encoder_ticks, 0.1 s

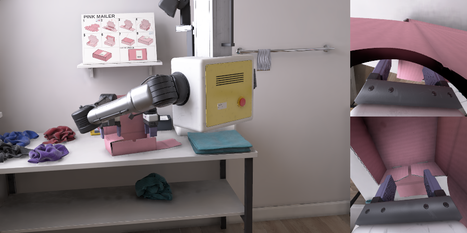R joints 83 23 -100 95 82 -77 2, 514 -53 77, 1 1 -100, 95 -32 0, 64. L joints 66 28 -70 84 69 -95 33, 585 146 91, 0 -1 -100, -32 -95 0, 72. Torso joints 316. Base. Camera -1128 1145 591, 75 -63 -21, -64 -76 -3
2991,2306,906,3129,2981,1171,2075,64,2802,2367,1247,3009,2828,966,2426,72,316,0,0,2048

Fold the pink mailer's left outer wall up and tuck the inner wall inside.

2984,2306,900,3127,2976,1175,2075,65,2785,2360,1240,3005,2812,983,2430,65,315,0,0,2048
